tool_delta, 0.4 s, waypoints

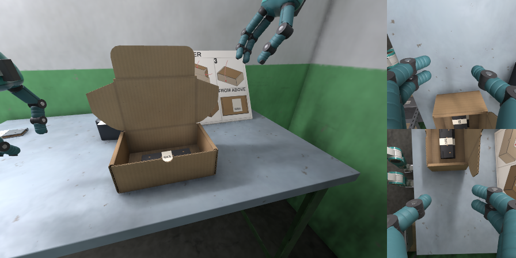R 133 10 374, -41 91 -10, -25 0 97, 56, tips 0 -37 146, 12 36 146, -12 36 146. L -320 144 244, 0 100 1, -7 -1 100, 56, tips 0 37 145, 12 -36 147, -12 -36 147. Base. Camera 268, 0 47 88, 100 0 0

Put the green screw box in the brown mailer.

R500500500500500500501t500500500i500500500m500499501 L619519501500500510501t500500500i500500500m500500500 B500500500
